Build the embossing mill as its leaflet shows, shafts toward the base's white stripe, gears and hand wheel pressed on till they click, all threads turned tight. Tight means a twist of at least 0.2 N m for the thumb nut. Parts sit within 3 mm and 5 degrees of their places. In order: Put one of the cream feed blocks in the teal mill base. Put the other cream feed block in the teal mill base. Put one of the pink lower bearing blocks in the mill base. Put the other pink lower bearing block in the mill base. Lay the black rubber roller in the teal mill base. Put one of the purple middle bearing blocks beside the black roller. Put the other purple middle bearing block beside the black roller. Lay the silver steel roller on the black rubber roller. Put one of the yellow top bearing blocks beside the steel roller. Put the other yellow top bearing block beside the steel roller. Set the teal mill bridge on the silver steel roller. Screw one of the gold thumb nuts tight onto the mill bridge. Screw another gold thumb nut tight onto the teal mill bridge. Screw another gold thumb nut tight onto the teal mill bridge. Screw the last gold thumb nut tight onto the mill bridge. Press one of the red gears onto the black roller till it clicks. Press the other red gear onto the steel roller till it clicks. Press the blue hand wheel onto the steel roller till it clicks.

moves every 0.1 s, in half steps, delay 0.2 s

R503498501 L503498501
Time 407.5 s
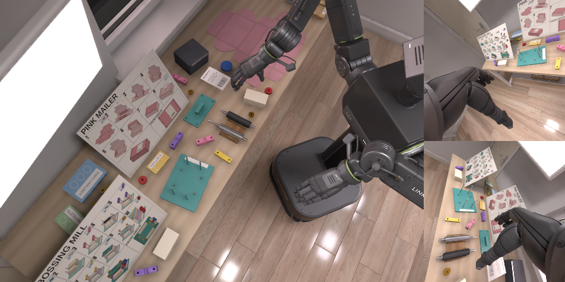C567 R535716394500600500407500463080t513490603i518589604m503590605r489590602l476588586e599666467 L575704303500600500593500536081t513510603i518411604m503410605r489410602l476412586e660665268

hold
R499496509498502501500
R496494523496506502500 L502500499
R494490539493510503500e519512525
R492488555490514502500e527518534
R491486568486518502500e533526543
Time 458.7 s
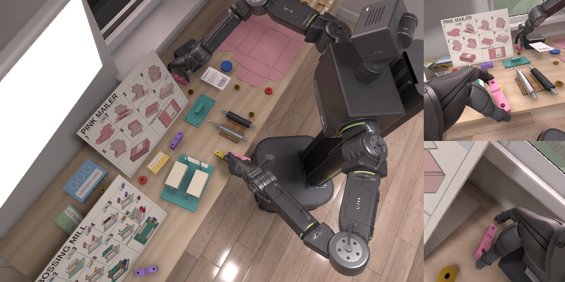C567 R468785449493599487412500548080t513489603i520589604m506590605r491534555l482533550e547707482 L532762343517585549594500466071t513502605i520418605m505418605r491464547l482465543e592699259

hold
hold
Lt500479501
hold
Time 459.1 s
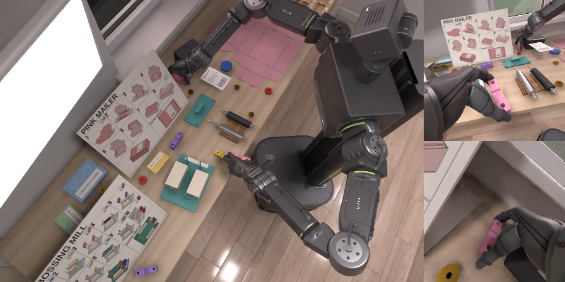C567 R468790449493599487412500548080t513489603i520589604m506590605r491534555l482533550e547710481 L532762343517585549594500466071t513502605i520418605m505418605r491464547l482465543e592699259

Rt500503501i500495501m500497500
Rt500505501i500492501m500495500
Rm500495500
Rt500503501i500499500m500495500
Rt500501500i500501500m500495500
Rm500495500
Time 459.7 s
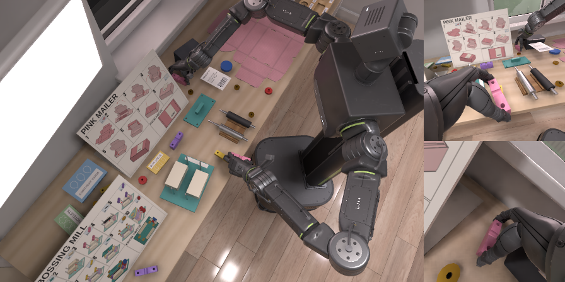C567 R468790448493599487412500548078t513493604i520582605m505585605r491534555l482533550e547710481 L532762343517585549594500466071t513502605i520418605m505418605r491464547l482465543e592699259

Rt500502500i500498500m500499500
Rt500511502i500494501m500496500r500500499l500500499
Rt500519503i500490501m500493500r500500497l500500498
Rt500523503i499489502m500489500
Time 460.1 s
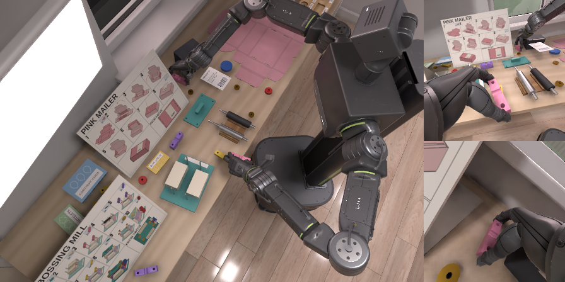C567 R468790448493599487412500548076t513493604i520583605m505582605r491534555l482533550e547710481 L532762343517585549594500466071t513502605i520418605m505418605r491464547l482465543e592699259

Ri499488502l501500498
Rt500521501i499487501m500487499r500500498l501501498
Rr500500498 Lt499480501i500513502
Rt501521501r500500498l500500498
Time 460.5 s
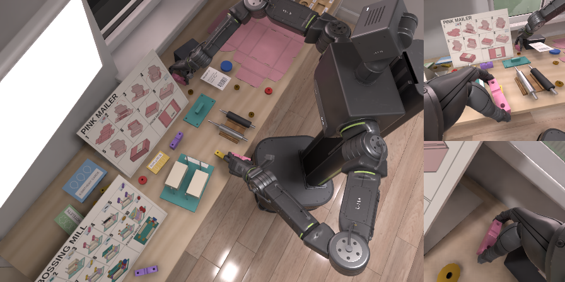C567 R468790448493599487412500548072t513497605i520582605m506582605r492534553l482533548e547710481 L532762343517585549594500466071t513502605i520418605m505418605r491464547l482465543e592699259

hold
R503498501r500500498l500500498
R503494501
R501474502 Lt502480501
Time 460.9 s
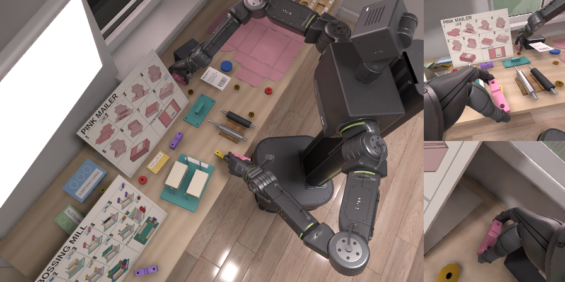C567 R468790448493599487412500548071t513497605i520581605m506581605r492534550l482533546e547710481 L532762343518585549594500466071t511502605i520418606m506418605r491464547l482465543e592699259

R503448501500496500500r500501498l500501499e507468512
R515422505501484502500e520456528
R530406509500470500500e539446547
R544400517500458500500
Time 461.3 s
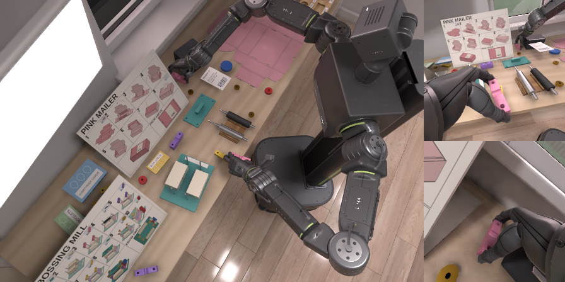C567 R468786449493599487412500547071t513497605i520581605m506581605r492534549l482534544e548708482 L532762343518585549594500466071t512503605i520419606m506418605r491464547l482465543e592700259

R553404519500450500500
R566422523500446500500
R572442522499446498500
R567466522499454498500 Lt503479501i499512501
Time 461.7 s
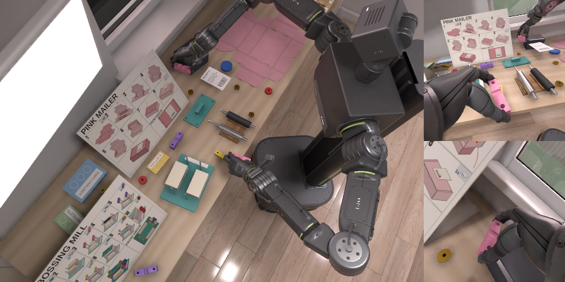C567 R474769451495599486404499527071t513497605i520581605m506581605r492535547l482534543e557699492 L532762343518585549594500466071t512503605i520419606m506419605r491464547l482465543e592699259

R556484520499464498500
R536494513e536516524
Re518514512
hold
